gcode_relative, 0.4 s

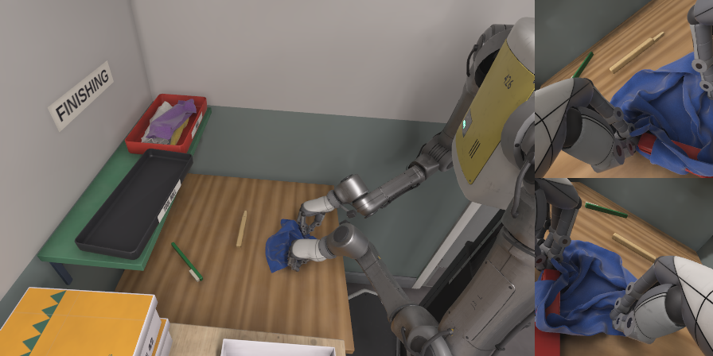R 426 -69 19, 7 16 -98, 96 24 11, 0, tips 18 49 133, 25 57 136, 6 52 134, -11 51 131. L 419 66 19, 8 -6 -100, -99 -12 -7, 0, tips 18 -46 132, 28 -51 135, 6 -50 135, -11 -51 132. Base. Camera 363 647 885, 22 -71 -66, -94 -33 4

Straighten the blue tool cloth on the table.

T2 G91 G1 X0.0 Y11.4 Z6.7
T2 M100 (thumb) 0.5 -3.7 -1.1
T2 M100 (index) -1.7 4.2 -1.7
T2 M100 (middle) 0.4 1.2 -0.3
